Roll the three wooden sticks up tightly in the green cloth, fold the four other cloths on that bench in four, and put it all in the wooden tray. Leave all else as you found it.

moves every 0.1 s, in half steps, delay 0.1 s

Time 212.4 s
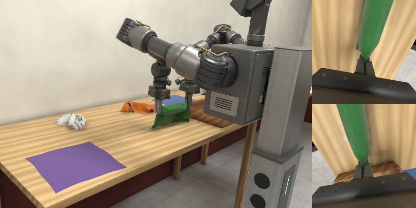C516 R557614632500600500432500573004e600516665 L514613594500600500568500427003e481516551

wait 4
R498498501 L498498501
R495498503 L495498505
R492496508 L489496510
R488496516 L486496513
R483498520 L483498519
R481504520 L483504520
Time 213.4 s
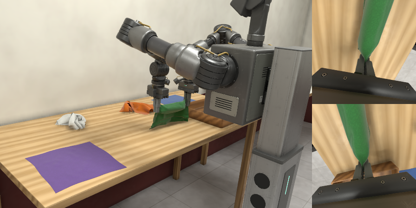C516 R554613635500600500432500573004e600516665 L512613597500600500568500427003e481516551

R481510520 L480510522
R481514520 L481514520
R483518519 L483518519
R484520517 L484520517
R486520517 L484520517
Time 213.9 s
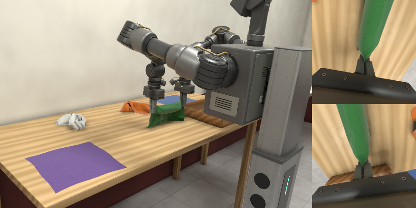C516 R550616639500600500432500573004e598518665 L508616601500600500568500427003e481519553

R486520517 L486520517
R486522517 L486522517
R486522517 L486522517e506510510
R484522517 L486522515
R484520517 L486520515
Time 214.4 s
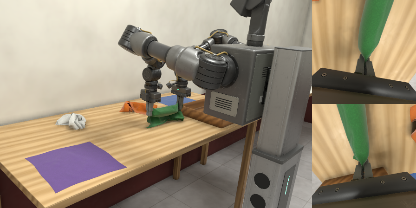C516 R546622644500600500432500573004e596523664 L504622606500600500568500427003e482523555

R486522515 L486522515
R486522515 L484522517
R486522515 L484522517
R486520517 L484520517
R486522515 L486520515
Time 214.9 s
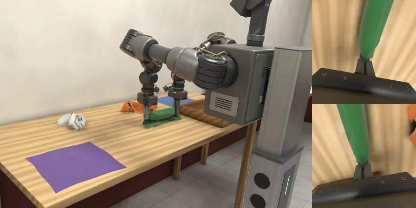C516 R542628648500600500432500573004e593528663 L499628610500600500568500427003e484528558

R486520515 L486520515
R486520515 L486520515
R486518513 L486518513
R489514512 L489514510
R492510508 L492512508
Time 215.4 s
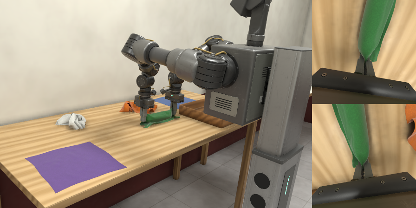C516 R538633652500600500432500573004e590531662 L496633614500600500568500427003e485532561

R495506505 L494508507
R497504503
L500500502
L500500500
hold
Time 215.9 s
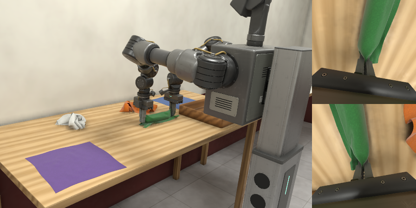C516 R537634653500600500432500573004e589533662 L495634615500600500568500427003e486534562

hold
R500500502 L500500502
R497500503 L497500503
R495502505 L495500505
R492502508 L492502508
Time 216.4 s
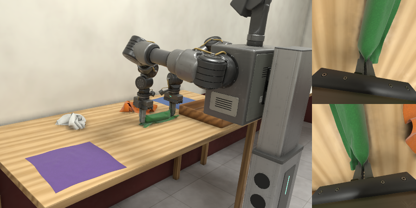C516 R537635653500600500432500573004e589533662 L495635615500600500568500427003e487534562

R489504512 L489502512
R488504514 L488504514
R488504514 L488504514
R488502514 L488504514
R486504513 L489504512
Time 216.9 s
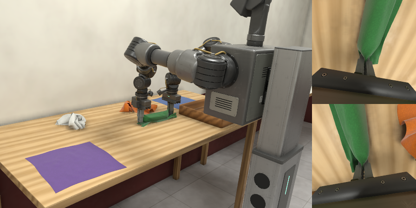C516 R534636656500600500432500573004e588534661 L492635618500600500568500427003e488535563

R489504512 L489504510
R492504508 L489504510
R492502506 L492504508
R495502505 L497502505
hold
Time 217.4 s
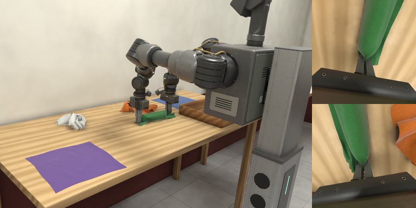C516 R532637659500600500432500573004e585536659 L490637621500600500568500427003e490537565

L498500501
R500500500500500500511 L498500501500500500511
L500502500
hold
hold
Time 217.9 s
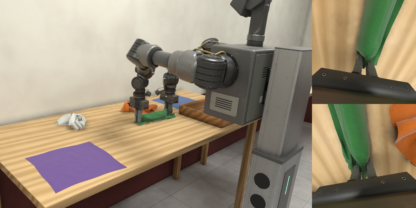C516 R532637659500600500432500573015e585536659 L489637621500600500568500427015e491538566

L500498500
hold
R500500500500500500530 L500500500500500500531
L500500500
hold
hold
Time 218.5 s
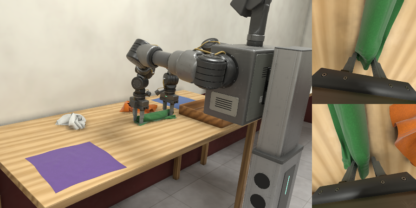C516 R532637659500600500432500573045e585536659 L489637621500600500568500427046e490538566

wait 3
R502496500 L500496500
R502490500500500500503 L499492498
R503480503 L497482495
R505472503500500500504 L497476495500500500504
R507464506 L495468495
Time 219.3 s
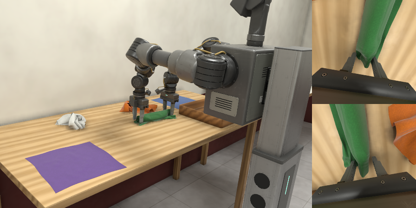C516 R532634659500600500432500573050e586535659 L489634620500600500568500427045e490536565

R509462506 L494466492
R511460505e512464503 L491464487e492466490
R513460505 L490468483
R516460504 L487470478
R516460504 L485472476
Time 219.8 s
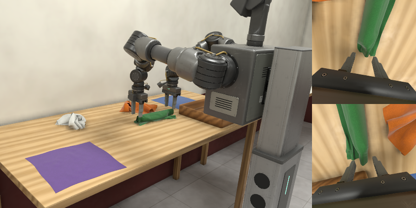C516 R535625661500600500432500573050e589527661 L487626618500600500568500427049e488529562

R516460504 L485474478
R516462504 L487474478
R516462504 L487476478
R514466501 L488476481
R512472503 L490482483
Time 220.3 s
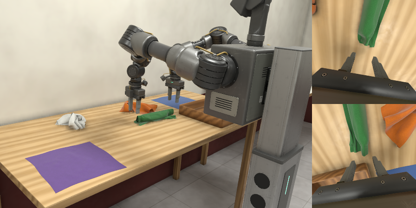C516 R539615662500600500432499573050e594519663 L483620612500600500568500427049e483524556

R510480502 L493484486
R506486501 L494490490
R504490501 L497494495
L499498498
hold
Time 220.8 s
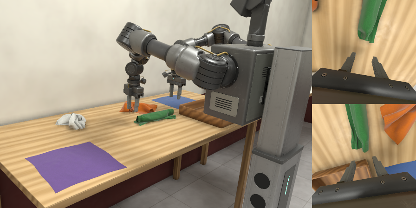C516 R540610662500600500432500573050e597516663 L482617610500600500568500427049e481521553

hold
B500500502
B500500509
B500500519
L499500498 B500500530
R497498497 L497500495 B500500539
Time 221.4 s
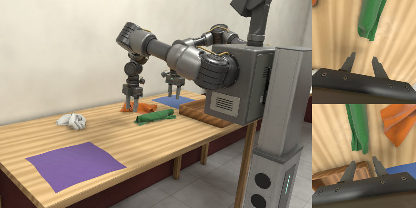C516 R536611660500600500429500571050e590516663 L479617605500600500571500429049e480521546

R497498497 B500500548
B500500556
R499500498 B500500562
R499500498 L499500498500498500500 B500500567
B500500574
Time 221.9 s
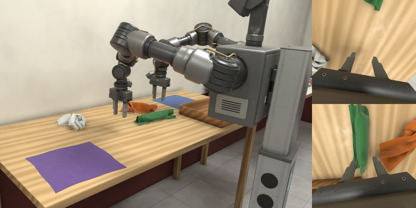C516 R510611641500600500416500555050e561516655 L466617576500600500583500445049e478521517

B500500578
B500500580
L500498498 B500500580
B500500580
L502498500 B500500579
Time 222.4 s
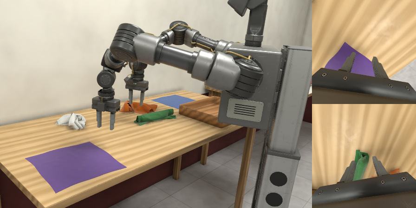C516 R481611607500600500404500528050e526516634 L458617531500600500596500473049e487521478

B500500576
B500500572
B500500567
B500500560
B500500552
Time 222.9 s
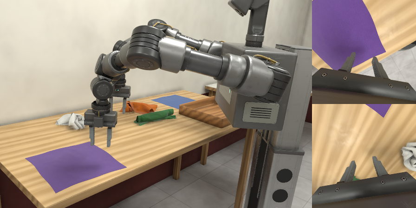C516 R464611568500600500400500501050e501516608 L462617489500600500600500500049e505521447

B500500544
R501500502 L499500504 B500500536
B500500526
B500500516
R501500504 L501498504500502500500 B501500507
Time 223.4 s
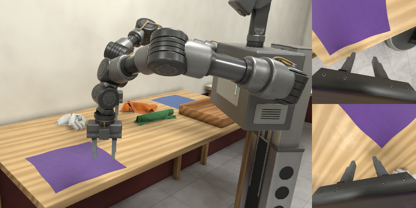C516 R460611547500600500401500487050e492516594 L469617469500600500599500514049e515521435

B508500501
B520500499
B534500499
R490506498 B545500499
B554500499
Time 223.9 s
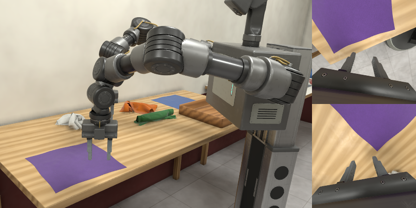C516 R450610545499600500401499486050e478516592 L460616467499600500599501513049e502521433

B557500498
B557500498
L502498500 B553500499
B545500499
B533500499
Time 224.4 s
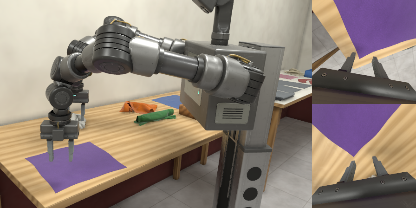C516 R422611541500600500401500487050e455516588 L432617463500600500599500513049e477521429

B520500500
hold
hold
hold
hold
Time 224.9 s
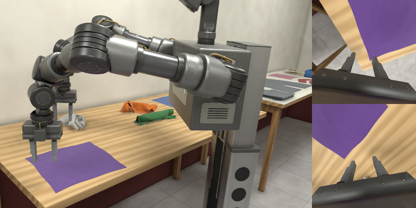C516 R413611540500600500401500487050e445516587 L422617462500600500599500513049e468521428

hold
hold
hold
hold
R503502497500498500500 L507500504500498500500
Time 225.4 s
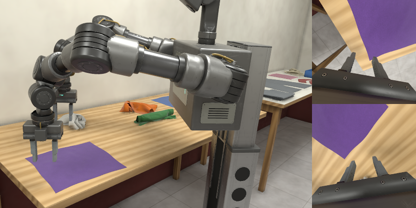C516 R413611540500600500401500487050e445516587 L422617462500600500599500513049e468521428

R502508492500494500497 L511506507500494500500
R502516484500486500500 L521510513500486500500
R506520477500480500500 L534514521500480500496
R509524471500476500500 L545516527500476500500
R508528467500472500497 L550518531500474500494
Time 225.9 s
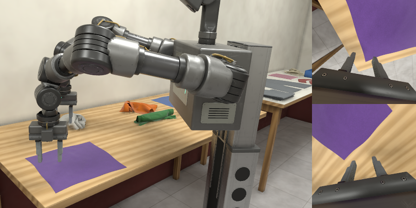C516 R414614536500600500403500476047e444518583 L428619465500600500597500523049e468523426

R509530465500470500500 L552520533500472500500
R509532465500470500500 L550520531500470500500
R509530465500470500500 L550520531500470500500
R509530465500472500496 L552520531500472500496e496514507
R509530465500472500500 L552520533500472498500
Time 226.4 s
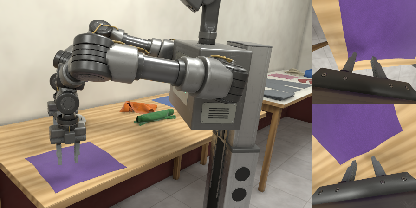C516 R416621529500600500411500454044e444522576 L439623472499600500589501545043e468527425

R510532467500472500500 L550520533500472498500
R507534471500474502500 L547524528500474500500
R506538475500480500500 L539528524500478500500
R504534484500488500500 L525530516500486500500
R501528494 L513530507
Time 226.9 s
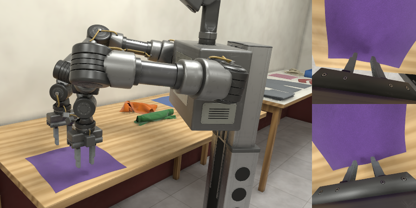C516 R418629521500600500424500436040e444527567 L451629480499600500577501564039e466532428

R500520500 L504522501500498500500
R500512500 L502514500
R500506500 L500508500
R500506500500498500500 L500506500
R500506500 L500506500
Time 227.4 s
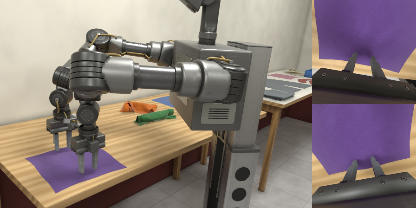C516 R418634520500600500425500434040e443531566 L453634481500600500575500566039e466537429

R502510500 L500508502
R502512500 L500512502
R500512500 L500512500
R500510500 L500510500
R500508500 L500508500
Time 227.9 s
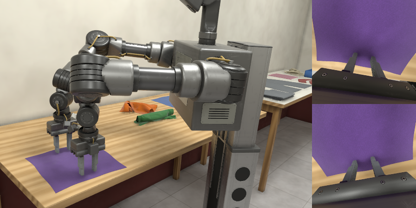C516 R418637520500600500425500433040e443532565 L453637481500600500575500566039e466538429

L502506500
R500504500500500500497
L500504500500500500497
hold
R500504500500500500495 L500504498500500500492
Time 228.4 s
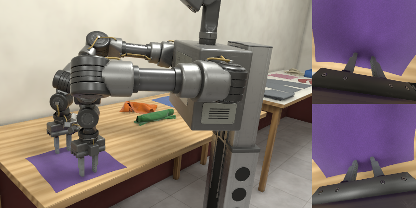C516 R418638520500600500425500433037e443533565 L453638481500600500575500566039e466539429

hold
hold
hold
R500504500500500500494 L499504498500500500495
hold
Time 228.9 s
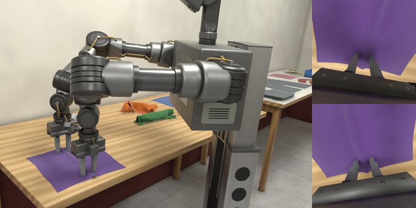C516 R418638520500600500425500433032e443533565 L453638481500600500575500566032e466539429

hold
hold
R500504500500500500495 L500504500500500500494
hold
hold
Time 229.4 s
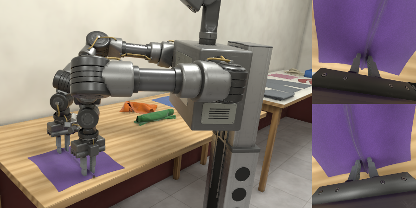C516 R418638520500600500425500433022e443533565 L453638481500600500575500566021e466539429

hold
R500504500500500500494 L500504500500500500495
hold
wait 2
R500504500500500500494 L499504498498500500494
hold
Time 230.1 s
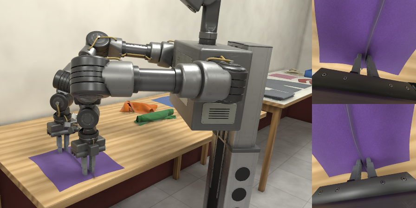C516 R418638520500600500425500433011e443533565 L453638481500600500575500566011e466539429

hold
hold
R498504500500500500497 L500504498500500500497
L500504500500500500497
R500504500500500500503
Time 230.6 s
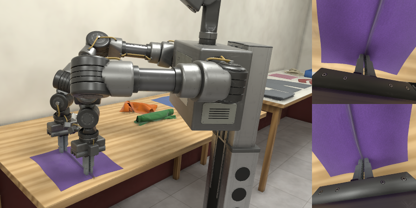C516 R418638520500600500425500433005e443533565 L453638481500600500575500566005e466539429

hold
R500504500500500500495 L499504498500498500495
hold
L499504498500500500500
hold
hold
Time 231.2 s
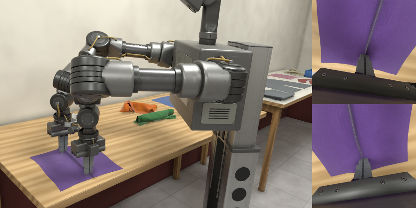C516 R418638520499600500425500433002e443533565 L453638481500600500575500566002e466539429

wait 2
R498500500 L498502500
L498500500
R500498500 L500498498
R500496500 L500496498
R500496500 L500496500
R500496500
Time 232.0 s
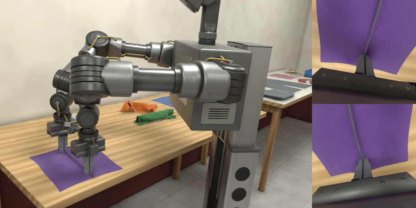C516 R418637520500600500425500433002e443533565 L453637481500600500575500566002e466539429

hold
hold
hold
R500496500 L500494500
R498488500 L500488500
R499476498 L499476498
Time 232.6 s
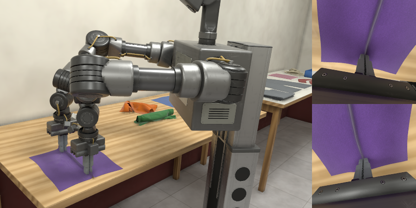C516 R418636520500600500425500433002e443532565 L452636481500600500575500566002e466538429

R497466497 L497468495e503468497
R497458497 L497458495
R495452497 L495452495
R495450495 L495448495
R494450492 L494450492
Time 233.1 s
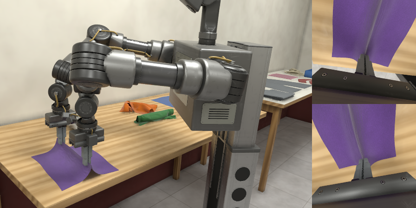C516 R417627519499600500425500433002e444526566 L451627480500600500575500566002e467531428

R492452492 L490450491
R488452489 L488452489
R485454486 L485454486
R481454483 L481456483
R480456483 L480456483
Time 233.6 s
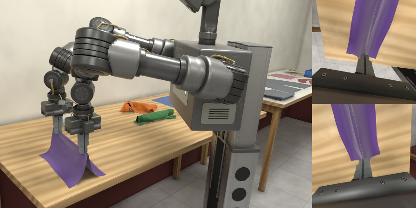C516 R414615516500600500425500433002e446519564 L449614477500600500575500566002e469523425

R480456483 L480456483e510466492
R478458480 L478460480e514454495
R475464477 L475464477e515452497
R469474474 L470472472e511468497
R464482471 L466480469e508484494
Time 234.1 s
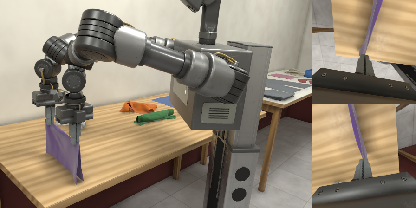C516 R408604510500600500425500433002e449514554 L442604471500600500575500566002e472512423

R464490469 L464490469e504494493
R466496471 L468496472e503498495
R473498477 L473498477
R480498483 L480498483
R484496488 L486498488
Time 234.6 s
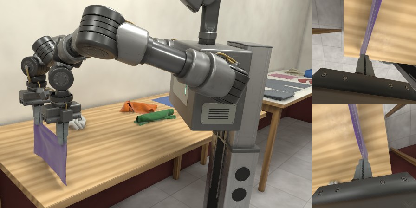C516 R400602504500600500425500433002e453520541 L434602464500600500575500566002e473511422

R492498492 L492498492
R497500495
hold
hold
hold
